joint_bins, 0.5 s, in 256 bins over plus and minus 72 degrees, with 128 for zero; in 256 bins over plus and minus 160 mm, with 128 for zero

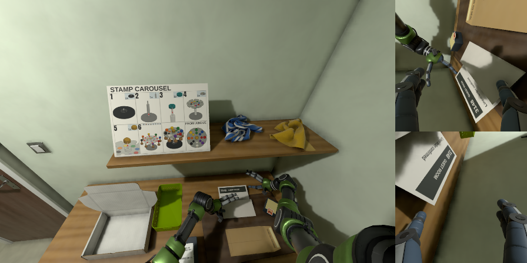R joints 41 35 40 34 -76 -99, 633 -453 106, 63 71 -30, 19 24 95, 126, tips 0 -75 145, 12 74 147, -12 74 147. L joints -39 14 77 17 -71 -41, 485 -253 116, 19 -89 -41, -9 40 -91, 126, tips 0 75 145, 12 -74 147, -12 -74 147. Torso joints 768. Base. Camera 123 -15 940, 80 -10 -59, -13 -99 0

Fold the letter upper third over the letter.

128 129 126 128 129 127 255 128 128 128 128 128 128 128 128 128 128 128 127 128 128 128 255 128 128 128 128 128 128 128 128 128 128 128 128 128
